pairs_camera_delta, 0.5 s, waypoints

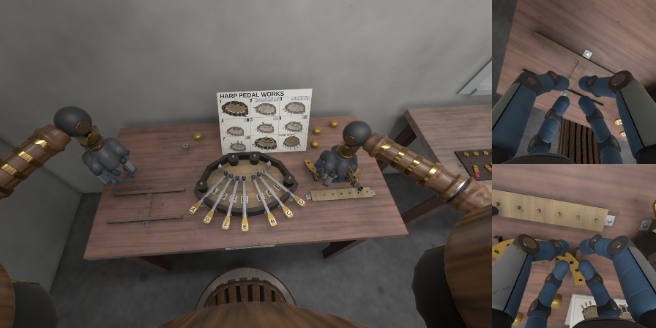R 344 54 944, 0 52 85, -85 -45 27, 28, tips 0 -24 179, 24 0 179, 0 24 179, -24 0 179. L -460 36 844, 0 53 85, 22 -83 51, 27, tips 0 23 179, 23 0 179, 0 -23 178, -24 0 179. Base. Head -4 58. Camera 934, 0 -53 -85

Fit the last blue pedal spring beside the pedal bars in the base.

R: position x=+163 y=+33 z=+24 rotation rx=-0.3 ry=+4.9 rz=+7.5 grip=-1 thumb thumb_x=+0 thumb_y=+0 thumb_z=+0 index index_x=-1 index_y=+0 index_z=+0 middle middle_x=+0 middle_y=+0 middle_z=+0 ring ring_x=+0 ring_y=+0 ring_z=+0 | L: position x=+1 y=+0 z=+0 grip=-1 thumb thumb_x=+0 thumb_y=-1 thumb_z=+0 index index_x=+0 index_y=+0 index_z=-1 middle middle_x=+0 middle_y=+0 middle_z=+0 ring ring_x=+1 ring_y=+0 ring_z=+0 | base forward=+0 left=+0 turn_left=+0.0
